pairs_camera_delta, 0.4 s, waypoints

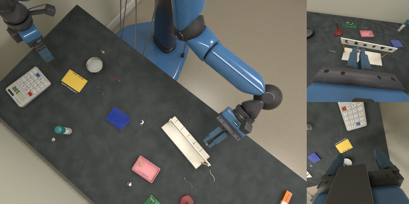R -382 -186 727, -6 32 94, -63 -75 22, 94. L 184 129 709, -66 64 38, -65 -75 14, 12. Base. Camera 832, 0 -19 -98

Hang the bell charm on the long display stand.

R: position x=+0 y=+0 z=+0 | L: position x=-2 y=+12 z=+16 rotation rx=-2.9 ry=-3.1 rz=+0.7 grip=-3 | base forward=+0 left=+0 turn_left=+0.0
